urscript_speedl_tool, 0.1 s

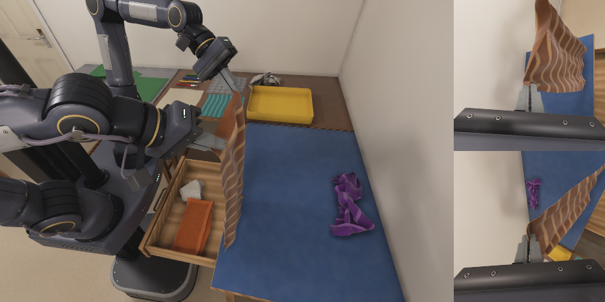R -32 292 297, 72 63 29, -68 72 15, 2. L 9 292 490, 54 63 -55, -69 71 15, 2. Base. Camera 1589, -3 72 69, 100 5 0

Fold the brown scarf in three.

speedl(in_tool([0.000, 0.000, 0.000, -0.02, -0.03, -0.02]), a=5) # right
rq_move(255) # right
speedl(in_tool([-0.005, -0.002, -0.001, 0.00, 0.06, 0.00]), a=5) # left
rq_move(246) # left
set_base([0.000, 0.000, 0.00])
